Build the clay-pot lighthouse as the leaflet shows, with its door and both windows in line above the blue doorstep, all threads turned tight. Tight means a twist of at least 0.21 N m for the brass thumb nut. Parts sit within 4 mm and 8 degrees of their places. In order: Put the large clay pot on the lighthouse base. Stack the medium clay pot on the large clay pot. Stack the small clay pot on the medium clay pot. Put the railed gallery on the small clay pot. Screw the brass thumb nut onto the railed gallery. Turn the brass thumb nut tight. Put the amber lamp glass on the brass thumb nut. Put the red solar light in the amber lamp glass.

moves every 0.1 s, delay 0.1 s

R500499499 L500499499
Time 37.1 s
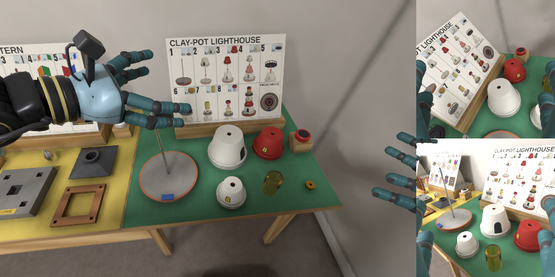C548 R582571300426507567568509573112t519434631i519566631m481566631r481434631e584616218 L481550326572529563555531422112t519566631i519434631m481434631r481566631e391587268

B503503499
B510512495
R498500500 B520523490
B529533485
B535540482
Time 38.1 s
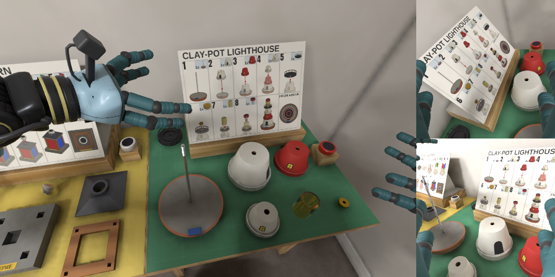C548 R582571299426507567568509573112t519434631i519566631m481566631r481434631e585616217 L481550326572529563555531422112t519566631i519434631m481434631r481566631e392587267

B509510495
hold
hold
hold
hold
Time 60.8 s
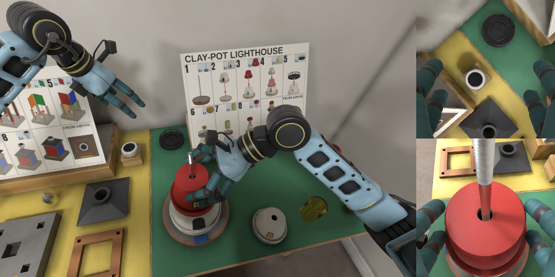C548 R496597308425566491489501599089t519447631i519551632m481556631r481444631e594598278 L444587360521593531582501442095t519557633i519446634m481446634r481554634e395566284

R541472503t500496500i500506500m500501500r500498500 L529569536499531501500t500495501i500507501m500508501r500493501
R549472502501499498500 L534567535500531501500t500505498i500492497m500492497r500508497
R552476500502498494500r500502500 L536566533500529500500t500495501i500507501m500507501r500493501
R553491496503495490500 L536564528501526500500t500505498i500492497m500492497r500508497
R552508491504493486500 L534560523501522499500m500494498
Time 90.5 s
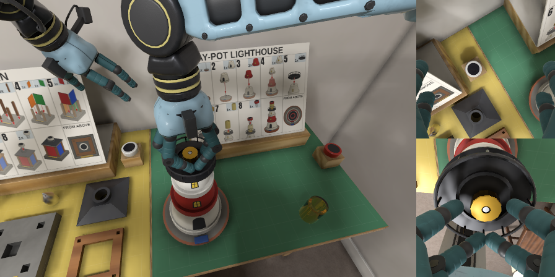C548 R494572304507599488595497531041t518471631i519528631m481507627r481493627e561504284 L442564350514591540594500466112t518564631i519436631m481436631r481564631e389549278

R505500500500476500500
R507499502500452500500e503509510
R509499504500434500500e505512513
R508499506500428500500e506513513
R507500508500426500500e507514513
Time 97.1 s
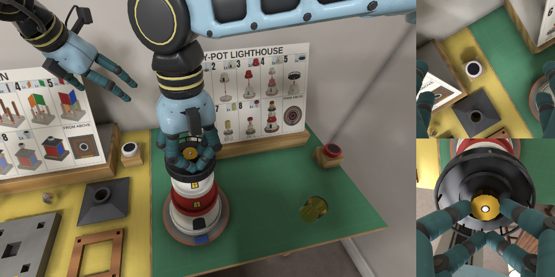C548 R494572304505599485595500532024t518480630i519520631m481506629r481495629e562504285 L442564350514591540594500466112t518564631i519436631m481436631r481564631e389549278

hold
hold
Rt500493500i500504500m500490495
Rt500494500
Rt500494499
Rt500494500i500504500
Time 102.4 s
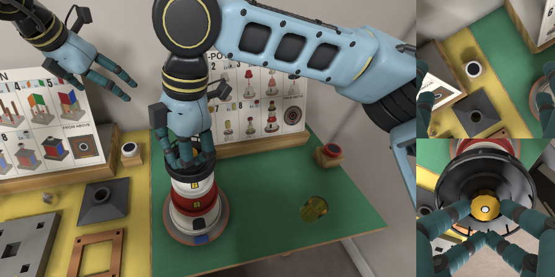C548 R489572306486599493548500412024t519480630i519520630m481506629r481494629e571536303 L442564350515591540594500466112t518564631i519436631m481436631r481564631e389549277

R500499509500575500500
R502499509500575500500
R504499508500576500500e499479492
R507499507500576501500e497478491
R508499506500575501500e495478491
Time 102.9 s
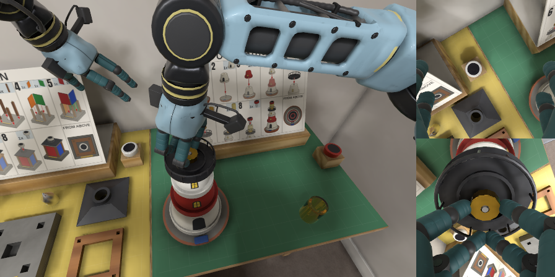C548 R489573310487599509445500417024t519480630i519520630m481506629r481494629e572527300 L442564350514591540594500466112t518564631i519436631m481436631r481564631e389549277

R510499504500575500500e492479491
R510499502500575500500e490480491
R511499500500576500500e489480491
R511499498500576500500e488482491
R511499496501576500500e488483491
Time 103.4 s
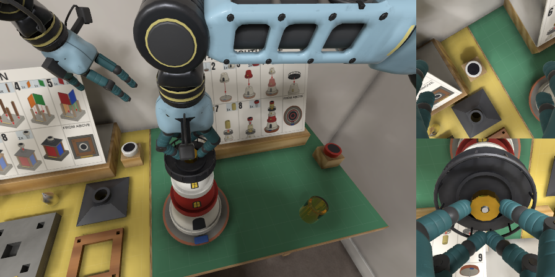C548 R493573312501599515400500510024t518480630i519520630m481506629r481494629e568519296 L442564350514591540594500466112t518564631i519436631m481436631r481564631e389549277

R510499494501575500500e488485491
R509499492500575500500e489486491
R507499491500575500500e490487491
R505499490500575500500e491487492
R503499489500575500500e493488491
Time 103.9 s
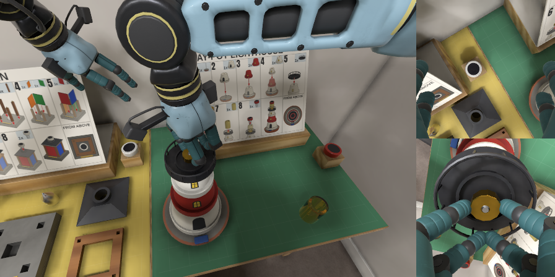C548 R497572310514599506462500593024t518480630i519520630m481506629r481494629e564512292 L442564350514591540594500466112t518564631i519436631m481436631r481564631e389549277

R501499489500575500500e495488491
R499499489500575500500e496488490
R497499490500575500500e498488489
R495499491500576500500e499487488
R494499493500572500500e500488488
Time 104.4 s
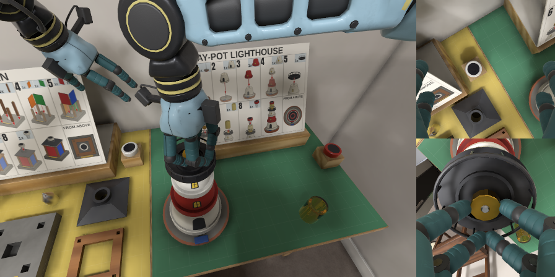C548 R496573305512599490564500577024t518480630i519520630m481506629r481494629e562507288 L442564350514591540594500466112t518564631i519436631m481436631r481564631e389549278

R495499495500552500500
R498499497
hold
hold
hold
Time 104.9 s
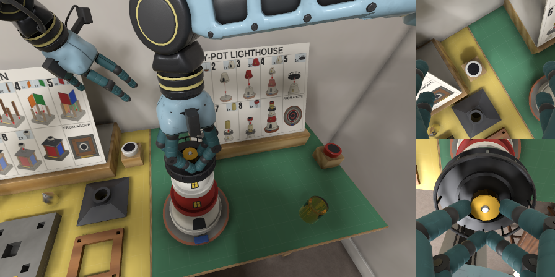C548 R494573304505599485595500531024t519480630i519520630m481506629r481494629e563505285 L442564350515591540594500466112t518564631i519436631m481436631r481564631e389549278

hold
Rt500493500i500504500
hold
Rt500493500
Rt500495500i500504500
Rt500498500i500505500
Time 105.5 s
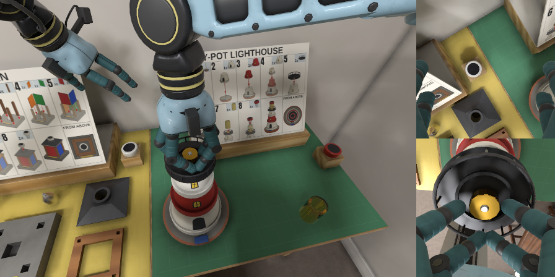C548 R494572304505599485595500531036t519472630i519524630m481506629r481494629e563505285 L442564350514591540594500466112t518564631i519436631m481436631r481564631e389549278

Rt500500501i500504501
hold
hold
Ri500501500
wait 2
R504500500500476500500
R507500502500452500500e499510510
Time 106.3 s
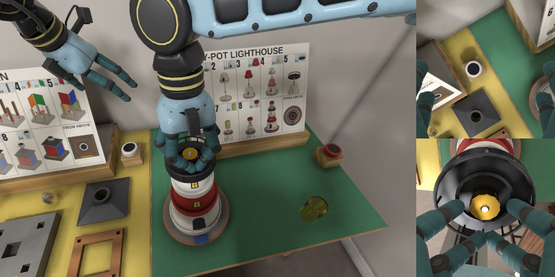C548 R494572304505599485595500532040t518472631i519528631m481506629r481494629e563505286 L442564350514591540594500466112t518564631i519436631m481436631r481564631e389549278

R508500505500434500500e499513513
R507499507500428500500e500513513
R506499508500426500500e501514512
R504499509500425500500e503514511
R502500509500425500500e504514511
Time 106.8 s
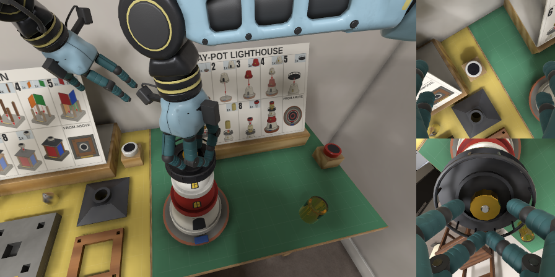C548 R497573307515599495530500595040t518472631i519528631m481506629r481494629e563511291 L442564350514591540594500466112t518564631i519436631m481436631r481564631e389549278

R500500509500425500500e505513510
R497500508500425500500e507514510
R495499508501425500500e508514510
R494499506501425500500e509516510
R492500505500425500500e510516510
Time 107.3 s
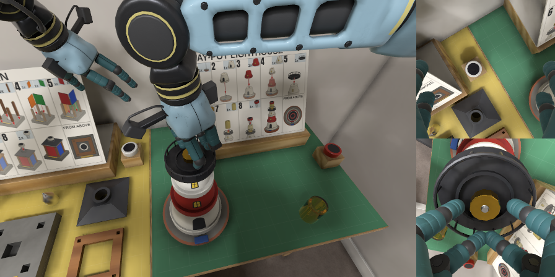C548 R496573311511599511430500571040t518472631i519528631m481506629r481494629e566516295 L442564350515591540594500466112t518564631i519436631m481436631r481564631e389549278

R492500502500425500500e511518510
R491500500500425500500e511519510
R491499498501424500500e510521510
R491499496501424500500e509521509
R492500494500425500500e507522509
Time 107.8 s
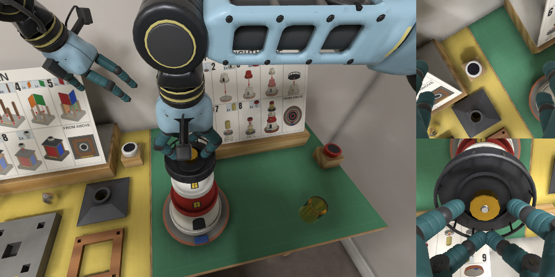C548 R491573312496599515404500471040t518472631i519528631m481506629r481494629e570524299 L442564350514591540594500466112t518564631i519436631m481436631r481564631e389549277

R493500492500425500500e506522509
R495500490500425500500e503522509
R497500489500425500500e502521508
R499500489500425500500e499522508
R502500489500425500500e497520507
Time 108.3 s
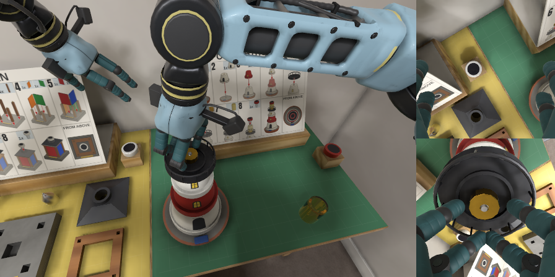C548 R488573309485599503481500402040t518472631i519528631m481506629r481494629e572533302 L442564350514591540594500466112t518564631i519436631m481436631r481564631e389549277

R504500489500425500500e493519507
R506500490500425500500e491517506
R507499491500424500500e490515505
R508499493500428500500e489512504
R507500495500448500500
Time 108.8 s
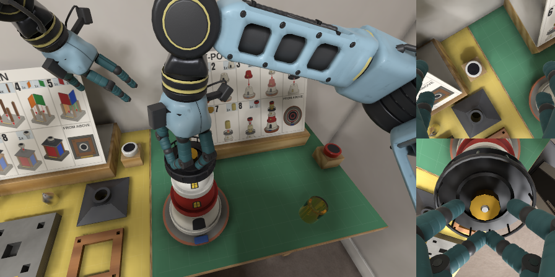C548 R490572305491599488578500437040t518472631i519528631m481506629r481494629e568539304 L442564350514591540594500466112t518564631i519436631m481436631r481564631e389549277

hold
R502500498
hold
hold
hold
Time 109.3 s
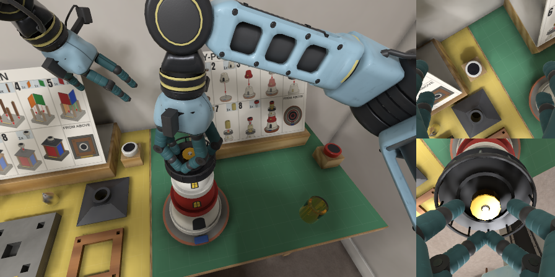C548 R491572304495599486594500467040t518472631i519528631m481506629r481494629e567540305 L442564350514591540594500466112t518564631i519436631m481436631r481564631e389549277

hold
Rt500506500i500494500m500508502r500492502
Rt500512500i500488500m500509502r500491502
Rt500512500i500488500
R501499499500504500500t500502500i500497500m500504501r500496501
R499500500500524500500t500502498i500495497m500491497r500509497
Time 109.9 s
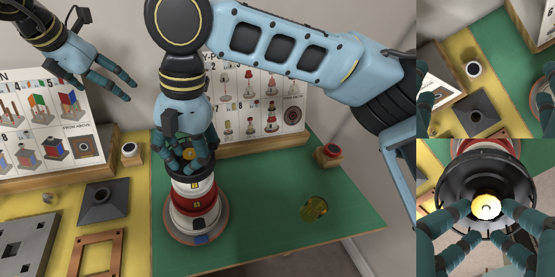C548 R491572304495599486594500466026t518480632i519522632m481513631r481487631e567540305 L442564350514591540594500466112t518564631i519436631m481436631r481564631e389549277

R496500502500547500500t500507496i500488495m500483494r500516494
R495500505500564500500t500510496i500485494m500481492r500518492e511489496
R495499507500572501500r500513495e511486495
R497499508500574501500m500488495e510483494
R499499509500575500500e508483494
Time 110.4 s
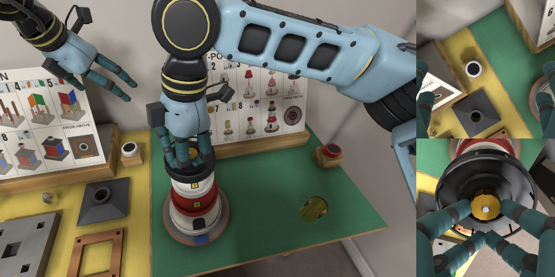C548 R489573306486599494538500408024t518480630i519520630m481506629r481494629e571536303 L442564350515591540594500466112t518564631i519436631m481436631r481564631e389549277

R501499510499575500500e506481493
R503499509499576500500
R506499509500576500500
R508499507500576500500e498479492
R509499506500575500500e496478491
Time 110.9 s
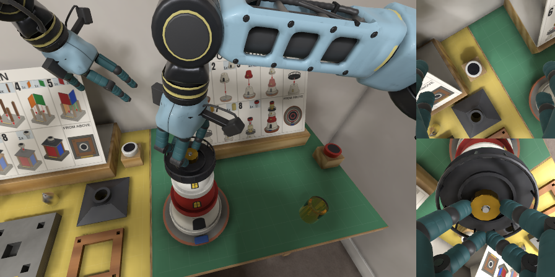C548 R490573311488599509436499423024t518480630i519521630m481506630r481494630e572528300 L442564350514591540594500466112t518564631i519436631m481436631r481564631e389549277

R510499504500575500500e494478491
R511499502500575500500e492480491
R512499499500575500500e490481491
R512499497500575500500e489482491
R511499495500575499500e489483491
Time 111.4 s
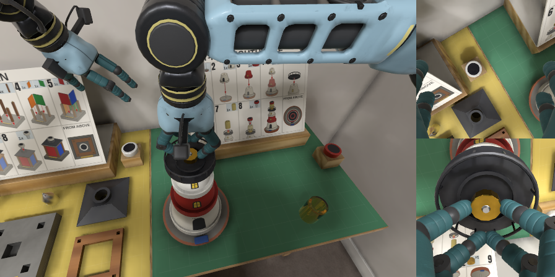C548 R494573312502599514402499520024t518480630i519521630m481506630r481494630e569519296 L442564350514591540594500466112t518564631i519436631m481436631r481564631e389549277

R510499493500575499500e488484491
R509499491500575500500e489485491
R507499490500576500500e491486491
R505499489500576500500e492487491
R503499488500575500500e492488491
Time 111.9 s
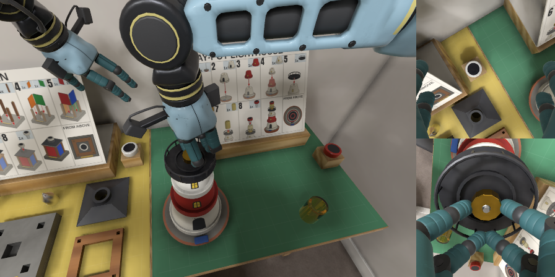C548 R497573309514599504472500596024t518480630i519521630m481506630r481494630e565513292 L442564350514591540594500466112t518564631i519436631m481436631r481564631e389549277

R500499488500575500500e494488490
R498499489500575500500e495488490
R496499490500575500500e496487489
R495499491500575499500e497487488
R494499493499571500500e498487488
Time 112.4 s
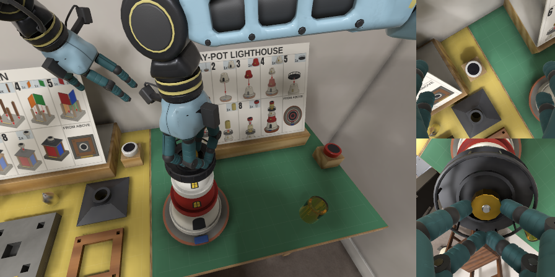C548 R496573305510599489572500570024t518480630i519521630m481506630r481494630e563507288 L442564350514591540594500466112t518564631i519436631m481436631r481564631e389549278

R495499496499551500500
R498499498500528500500
R500499499500511500500
R501499499
hold
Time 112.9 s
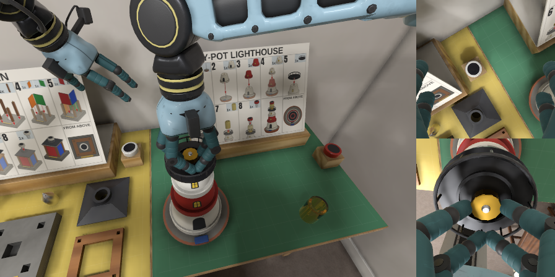C548 R494573304505599485595500531024t518480630i519521630m481506630r481494630e563505285 L442564350514591540594500466112t518564631i519436631m481436631r481564631e389549278

hold
Rt500493500i500504500m500487494r500512494
Rt500494500
Rt500494500
Rt500494500i500504500
Rt500497501i500505501
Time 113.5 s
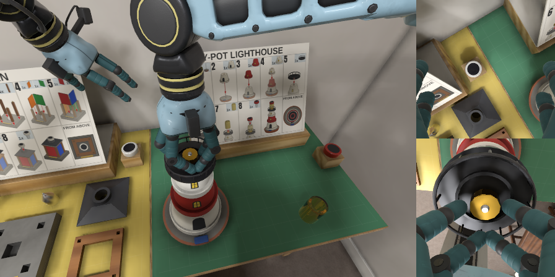C548 R494573304504599485595500531035t518473630i519525630m481506630r481494630e563505285 L442564350514591540594500466112t518564631i519436631m481436631r481564631e389549278

hold
hold
hold
hold
R504500500500476500500
R507500502500452500500
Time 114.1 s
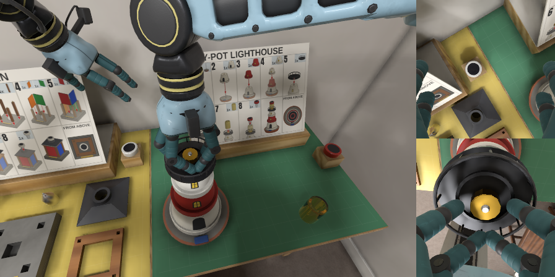C548 R495573304505599485593500536041t518472631i519528631m481506630r481494630e563505286 L442564350514591540594500466112t518564631i519436631m481436631r481564631e389549278

R508499505500434500500e499514513
R508499507500427500500e499513512
R506499508500426499500e500512511
R504500508500425499500e501513511
R502500509500425499500e503513510
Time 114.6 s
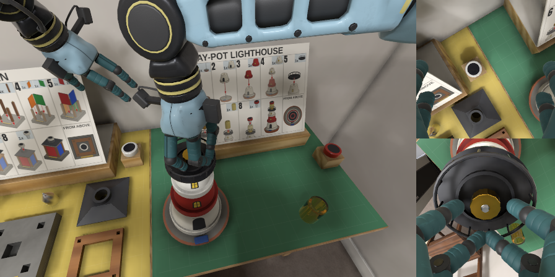C548 R497573307516599497519500598041t518472631i519528631m481506630r481494630e563511291 L442564350514591540594500466112t518564631i519436631m481436631r481564631e389549278

R500500509500425499500e505513510
R498499508500425500500e507514510
R496499508500425500500e509514509
R494500506501425500500e510515509
R493500505501425500500e511516509
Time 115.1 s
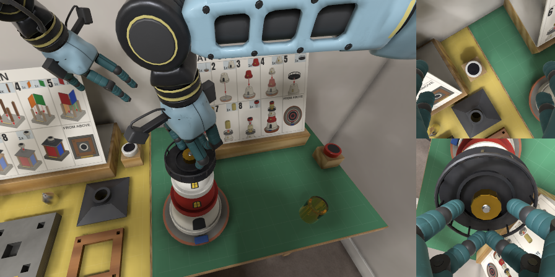C548 R496573311510599513422500563041t518472631i519528631m481506630r481494630e566516294 L442564350514591540594500466112t518564631i519436631m481436631r481564631e389549278

R492499502501425500500e512518510
R491499500501425500500e512519510
R491499498501425500500e512520510
R491500496501425500500e511521509
R492500495501425500500e510522509
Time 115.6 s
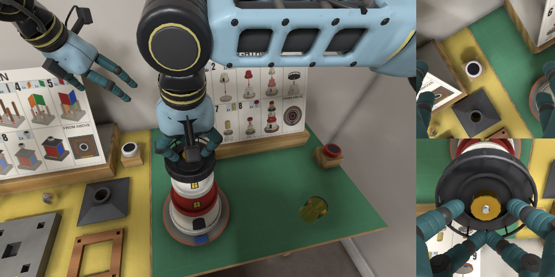C548 R491573312493598516408500461041t518472631i519528631m481506630r481494630e571524298 L442564350514591540594500466112t518564631i519436631m481436631r481564631e389549277

R493500492501425500500e508523509
R495500491501425500500e505524509
R497500490500425500500e503525509
R499500489500425501500e499523508
R501499489500425501500e497520507
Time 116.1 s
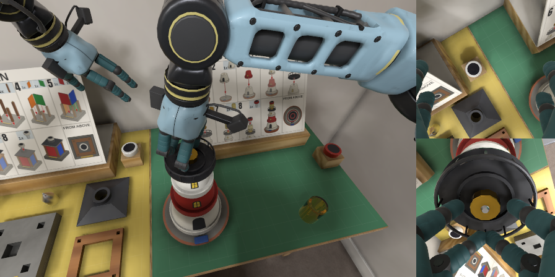C548 R489573308483598502491500400041t518472631i519528631m481506630r481494630e573533302 L442564350514591540594500466112t518564631i519436631m481436631r481564631e389549277

R503499489500425501500
R505500490500425500500
R507500491500425500500e487516506
R508500493500429500500e486514505
R507500495499449500500e490508503
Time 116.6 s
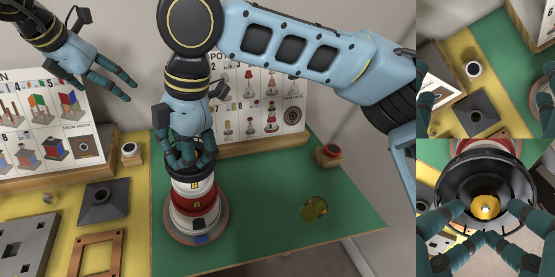C548 R491573304490598485583500445041t518472631i519528631m481506630r481494630e569540304 L442564350514591540594500466112t518564631i519436631m481436631r481564631e389549277

R504499497499472501500
R503500498500489500500
hold
hold
hold
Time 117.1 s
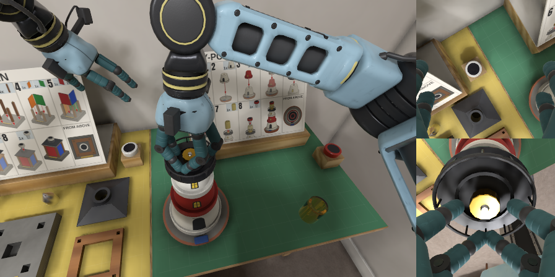C548 R492573304494598483594500467041t518472631i519528631m481506630r481494630e567541305 L442564350514591540594500466112t518564631i519436631m481436631r481564631e389549277

Rt500512500i500488500m500509501r500492501
Rr500491501
R501499499t500512500i500488500m500509501
R500499499500504500500t500500499i500499499m500496500r500503500
R498499500500523500500t500504498i500493497m500487497r500512497
R496500501500544501500t500508496i500487494m500481493r500519494
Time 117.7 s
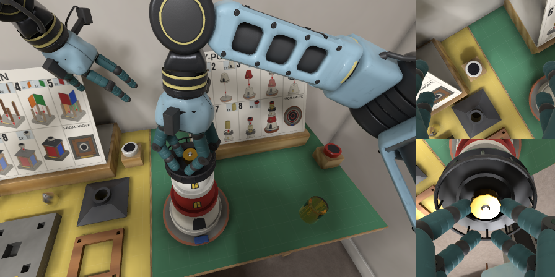C548 R491573304494598483593500464026t518479632i519522632m481511631r481489630e568541305 L442564350514591540594500466112t518564631i519436631m481436631r481564631e389549277

R495499504500560501500t500509496i500485494m500484492r500516493e513490496
R495499505500567500500t500510496i500484494m500485493r500515493e515485494
R496499507500570500500i500485495
R498499508500571500500
R500499508500571501500e507482493
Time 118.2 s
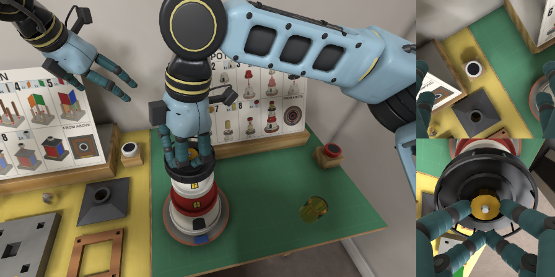C548 R489573306483598494533500406024t518480630i519520630m481505630r481494630e572536303 L442564350515591540594500466112t518564631i519436631m481436631r481564631e389549277

R502498508500571501500e504480493
R503499508500570500500e500478492
R505499507500570500500e496478492
R506499506500570500500e494478492
R508499505500571500500e491479492
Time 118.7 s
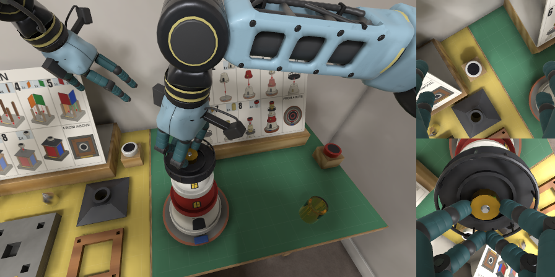C548 R489573311486598511438500422024t518480630i519520630m481505630r481494630e573527299 L442564350514591540594500466112t518564631i519436631m481436631r481564631e389549277

R509499503500571500500e489479492
R510499501500571500500e488481492
R510499500501570500500e486482492
R510499498501570500500e486483492
R510498496501571500500e485484492
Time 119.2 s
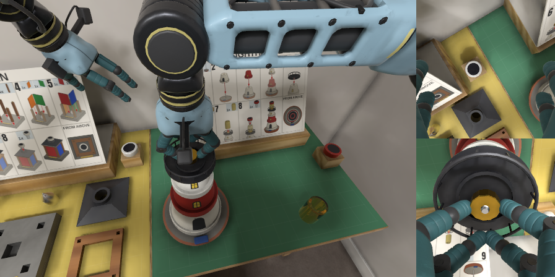C548 R493573312502598518401500512024t518480630i519520630m481505630r481494630e568519296 L442564350514591540594500466112t518564631i519436631m481436631r481564631e389549277

R509499494500571500500e486486492
R508499493500571500500e487488492
R507499492500567500500e489489493
R504499493500548500500
hold
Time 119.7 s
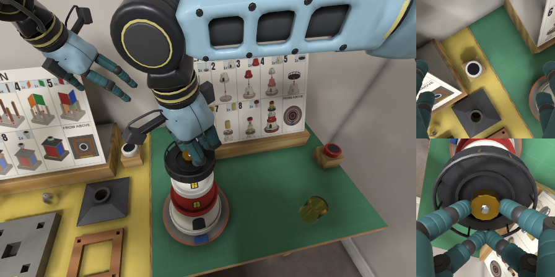C548 R497573310517598508455500590024t518480630i519520630m481505630r481494630e563513293 L442564350514591540594500466112t518564631i519436631m481436631r481564631e389549277

R501499498500510500500
hold
hold
hold
R501499498500507500500t501517494i499476489m500477486r500523486
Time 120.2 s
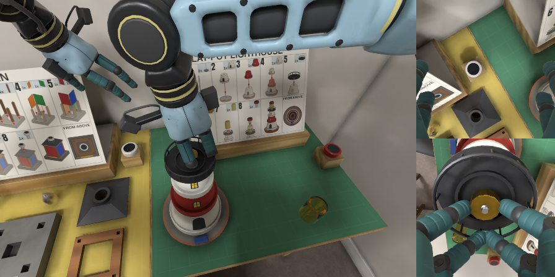C548 R497573309518598506469500595024t518480630i519520630m481505630r481494630e562513293 L442564350514591540594500466112t518564631i519436631m481436631r481564631e389549277

R501499497500513500500t501525489i499465481m500467476r500533477
R502499497501518501500i499464480m500467475r500533476
R501499496501520501500m500467475
R501499496500521500500
R501499496500520500500
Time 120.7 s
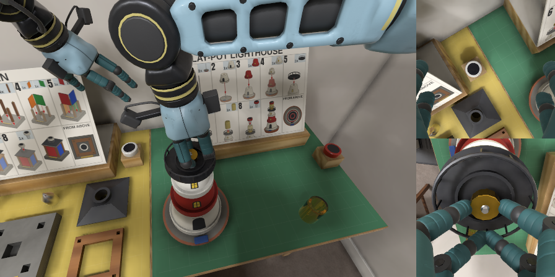C548 R497573308518598502491500600023t518480630i519519630m481505630r481495630e562513292 L442564350514591540594500466112t518564631i519436631m481436631r481564631e389549277

R501499497500515500500
hold
hold
hold
hold
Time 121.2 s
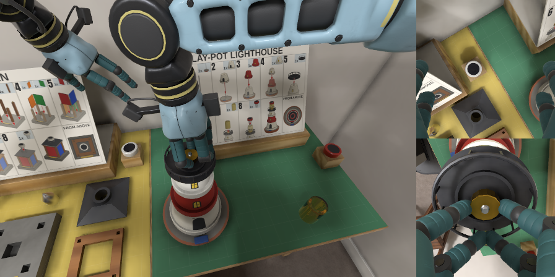C548 R497573308519598499504500600023t518480630i519519630m481505630r481495630e562512292 L442564350514591540594500466112t518564631i519436631m481436631r481564631e389549277

hold
hold
R500498499
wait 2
R500498498500507500500e499497497
R500498497500514500500
R500499496500519501500
R500499496500519501500
R500499497500514501500
R500498498500508500500
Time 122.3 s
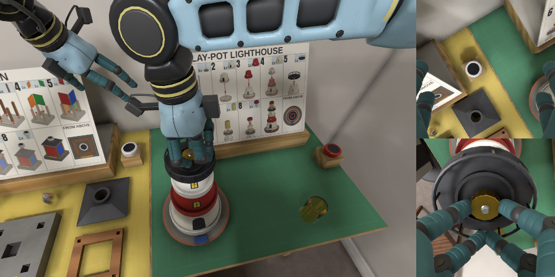C548 R497573307518598496523500597023t518480630i519519630m481505630r481495630e561511291 L442564350514591540594500466112t518564631i519436631m481436631r481564631e389549277

hold
hold
hold
R500499498500505500500
R500499497500510500500
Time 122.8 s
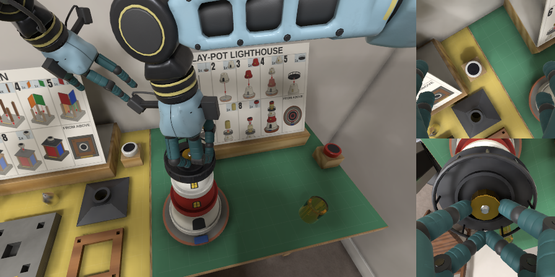C548 R497573307518598495527500596023t518480630i519519630m481505630r481495630e561511291 L442564350514591540594500466112t518564631i519436631m481436631r481564631e389549277

R500498497500513500500
R500498497500514501500
hold
hold
R500499498500503500500
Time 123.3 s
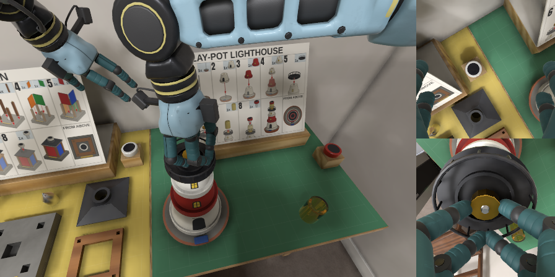C548 R497573306517598492541500591023t518480630i519519630m481505630r481495630e561511291 L442564350514591540594500466112t518564631i519436631m481436631r481564631e389549277

hold
hold
hold
Rt500490500i500504499
Rt500484500i500509500
Rt500484499
